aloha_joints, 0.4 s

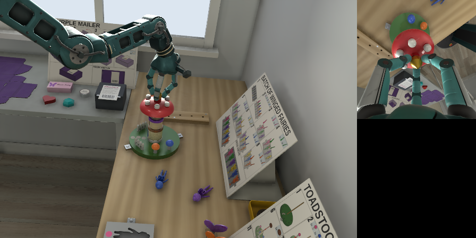R joints 8 38 63 -11 -72 -159, 602 -88 221, -15 8 -99, -86 48 17, 26, tips 0 -22 154, 19 11 153, -18 11 153. Torso joints 823. Base. Camera -110 -695 785, 66 47 -58, 63 -77 10
[0.145, 0.656, 1.097, -0.190, -1.257, -2.769, 0.18, 0.000, -0.022, 0.154, 0.019, 0.011, 0.153, -0.018, 0.011, 0.153, 0.823, 0.000, 0.000, 0.000]

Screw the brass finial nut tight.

[0.145, 0.654, 1.099, -0.190, -1.258, -2.769, 0.05, 0.000, -0.001, 0.144, -0.005, -0.003, 0.140, 0.004, -0.002, 0.140, 0.823, 0.000, 0.000, 0.000]
